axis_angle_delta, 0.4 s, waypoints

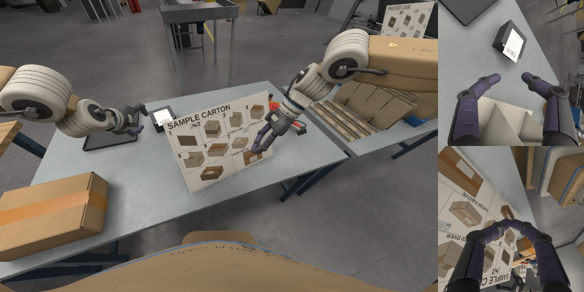R 389 -120 200, -18 45 -87, -96 13 26, 0, tips 0 -7 145, 0 6 146. L 507 284 216, 73 -3 -68, 62 -40 67, 34, tips 0 26 146, 0 -25 146. Base. Head 0 52. Camera 98 1 590, 61 0 -79, 0 -100 0

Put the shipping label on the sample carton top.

right position: 0.0 0.0 0.0; rotation: 0.60 0.30 0.74 0.1; thumb: 0.0 0.3 -0.1; index: 0.0 -0.3 -0.1
left position: 5.8 0.2 -7.6; rotation: -0.51 -0.79 0.35 26.2; gripper: 3.5; thumb: 0.0 0.0 0.0; index: 0.0 0.0 0.0
base: 0.0 0.0 0.0
head: -0.2 0.1
